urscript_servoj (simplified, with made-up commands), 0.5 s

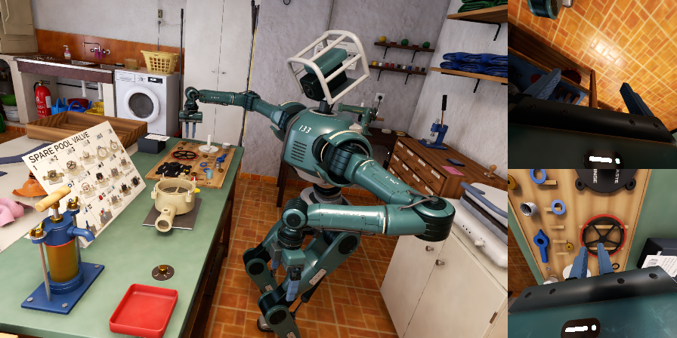R joints 102 75 -99 79 -87 94 -80, 447 -525 960, -1 0 -100, 99 -11 -1, 19. L joints 99 100 -113 129 -101 79 -149, 280 403 853, 0 0 -100, 0 100 0, 110. Torso joints 358. Base. Camera 602 989 1437, -30 -87 -38, -95 27 12
right: servoj([1.7872, 1.3061, -1.7355, 1.3709, -1.5237, 1.6320, -1.3954])
right: rq_move(212)
left: servoj([1.7199, 1.7369, -1.9782, 2.2565, -1.7566, 1.3860, -2.5991])
left: rq_move(0)
set_torso([0.358])
set_base([0.000, 0.000, 0.0000])

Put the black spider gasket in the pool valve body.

right: servoj([1.6645, 1.2675, -1.7854, 1.1237, -1.4936, 1.4690, -1.3773])
right: rq_move(216)
set_base([0.000, 0.000, -0.0001])
